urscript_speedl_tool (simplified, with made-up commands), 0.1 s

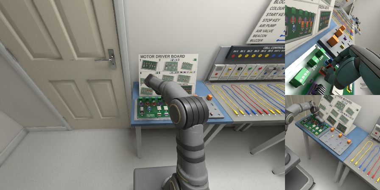R 168 513 505, 9 100 1, 100 -9 3, 0, tips 15 32 90, 16 45 92, 5 38 53. Base. Camera 550, 0 67 74, 100 0 0

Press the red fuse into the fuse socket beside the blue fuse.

speedl(in_tool([0.001, -0.010, 0.010, 0.00, 0.00, 0.00]), a=5)
rq_move(255)
set_thumb([0.000, 0.000, 0.000])
set_index([0.000, 0.000, 0.000])
set_middle([0.000, 0.000, 0.000])
set_base([0.000, 0.000, 0.00])
